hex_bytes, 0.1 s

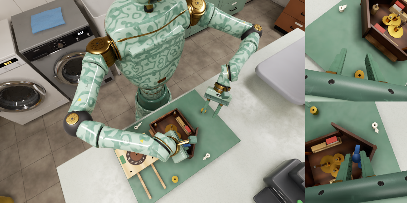R 88 686 148, 46 87 20, 41 -1 -91, 19. L 227 712 306, -31 76 -56, -88 -1 48, 42. Base. Camera 808, -6 88 47, 100 7 0

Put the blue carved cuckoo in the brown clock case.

7FC7F284F8527FD793FFF8008008008008008009EC800800800
